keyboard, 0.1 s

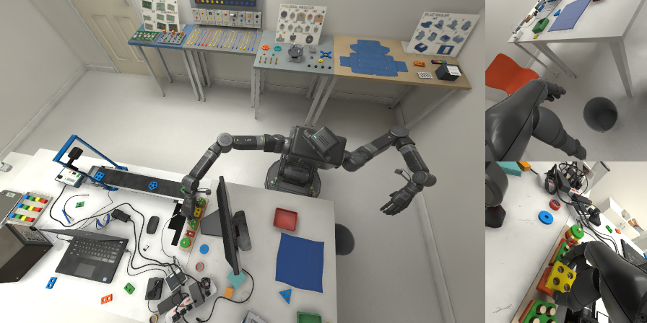R -315 1090 250, 0 100 0, -25 0 -97, 47, tips 15 16 124, 25 78 125, 6 78 125, -10 43 55, -22 42 51. L 804 1090 292, 0 100 -1, 68 0 74, 96, tips 15 12 123, 21 -106 124, 4 -106 125, -13 -107 122, -28 -104 102. Base. Camera 1163, -3 88 47, 100 3 0

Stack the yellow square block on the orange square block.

R> a1 f2 x15
